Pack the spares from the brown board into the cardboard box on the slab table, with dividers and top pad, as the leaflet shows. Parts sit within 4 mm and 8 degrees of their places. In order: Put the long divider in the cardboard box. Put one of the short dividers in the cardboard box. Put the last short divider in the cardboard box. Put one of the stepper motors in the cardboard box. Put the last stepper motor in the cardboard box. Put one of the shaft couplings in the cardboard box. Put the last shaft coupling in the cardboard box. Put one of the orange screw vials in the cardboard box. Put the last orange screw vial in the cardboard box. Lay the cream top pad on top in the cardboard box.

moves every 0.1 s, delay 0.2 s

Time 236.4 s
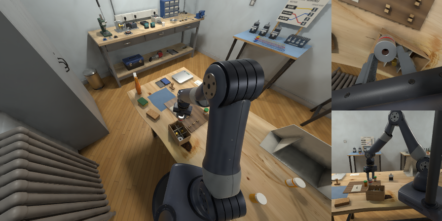C553 R528663358502600507596500471039e539541299

R498515492
R499516498
R501517500
R501515500
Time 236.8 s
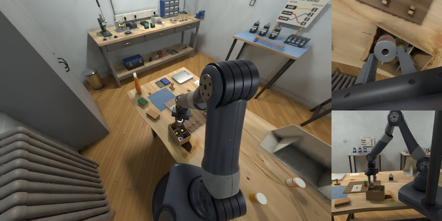C553 R526669353503600508596500471039e537541299

R501513500
R500512500
R500512500
R501512499
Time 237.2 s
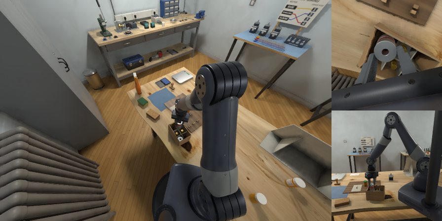C553 R527676354503600508596500471039e536545304

R501510499
R501509499
R500509499
R500508499
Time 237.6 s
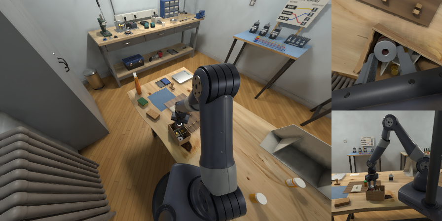C553 R526681354503600508596500471039e535549308

R501506499
R501503499
hold
hold
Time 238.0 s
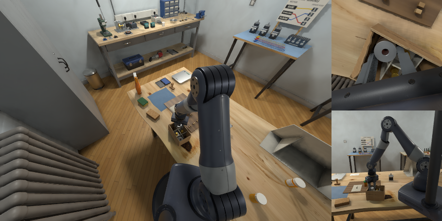C553 R527685354503600508596500471039e534551311

hold
R501499499500500501510
R501499499500500501503
R501495499500500500500
R501488497
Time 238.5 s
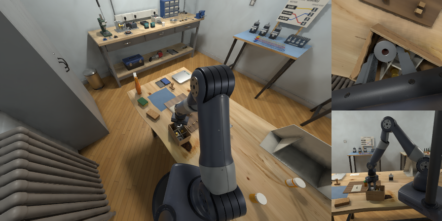C553 R526685354502600508596500471043e534551311

R502478497
R504466497501499500500
R512465504503495499508
R524474516506490499500
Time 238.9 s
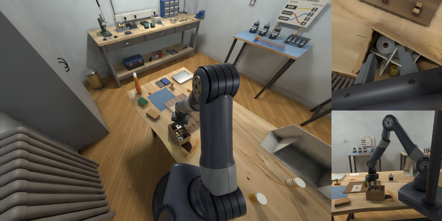C553 R527680353502600508596500471042e535548307

R533485525508486498500
R537493529509485497500
R539498530508484497500
R541500530506483497500
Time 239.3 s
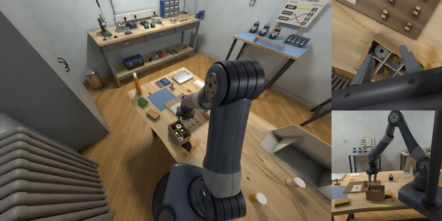C553 R535668359502599516599500484050e541542301

R542501529503483496500
R542502529500483496500
R540504527495483496500
R538505525492484497500
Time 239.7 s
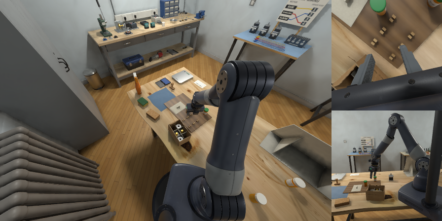C553 R553668373501597525600496509050e550545305

R536505523490485498500
R536506522489486498500
R535510521490487499500
R535516522491489499500
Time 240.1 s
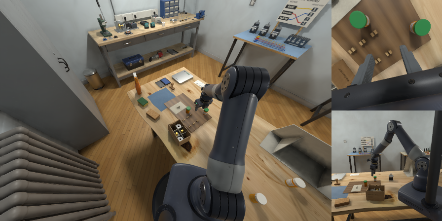C553 R569670384500599514594495533050e559554314

R532519520494492499500
R522517514497496500500
R513512508
R505505503
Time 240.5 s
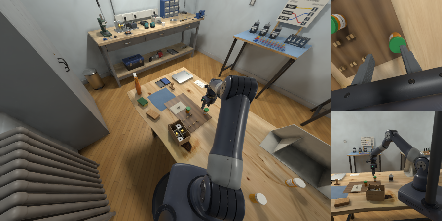C553 R583677393500600501587500549050e567570325

hold
hold
hold
hold
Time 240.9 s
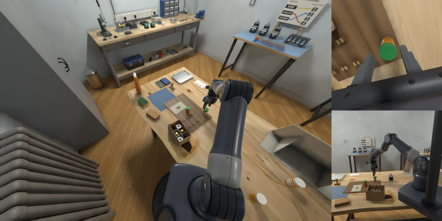C553 R587680396500600500587500550050e569575327

hold
R499499499
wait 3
R489497493504500500460
R477494486508500499460
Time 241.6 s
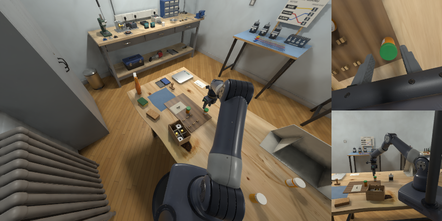C553 R587680396500600500587500550050e569575327

R467490479511500499460
R462490475512501499464
R459490472511501499500
R458490472509500500500
